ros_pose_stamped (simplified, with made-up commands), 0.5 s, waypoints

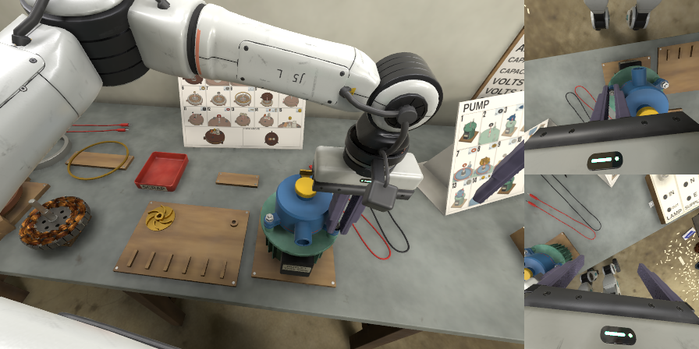R 380 -280 308, 0 0 -100, -50 -86 0, 128. L 393 -55 182, 0 0 -100, -14 99 0, 12. Base. Head 15 48. Camera 146 21 561, 65 17 -74, 26 -97 0
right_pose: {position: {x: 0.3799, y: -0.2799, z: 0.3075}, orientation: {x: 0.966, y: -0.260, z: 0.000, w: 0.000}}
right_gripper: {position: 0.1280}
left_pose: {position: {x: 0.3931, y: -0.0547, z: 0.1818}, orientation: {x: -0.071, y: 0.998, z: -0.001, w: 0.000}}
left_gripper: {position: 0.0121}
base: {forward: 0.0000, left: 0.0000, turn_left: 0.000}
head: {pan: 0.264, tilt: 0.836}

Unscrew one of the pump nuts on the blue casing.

right_pose: {position: {x: 0.3800, y: -0.2798, z: 0.3077}, orientation: {x: 0.966, y: -0.260, z: 0.000, w: 0.000}}
left_pose: {position: {x: 0.3952, y: -0.0590, z: 0.1819}, orientation: {x: -0.320, y: 0.947, z: 0.000, w: 0.000}}
left_gripper: {position: 0.0000}
head: {pan: 0.266, tilt: 0.835}
